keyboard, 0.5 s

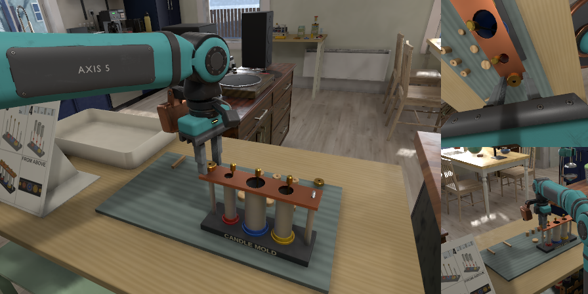R -39 314 507, 0 100 0, -66 1 -75, 35. Camera 489, -2 48 88, 100 5 0

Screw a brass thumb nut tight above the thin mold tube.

> f1 q51
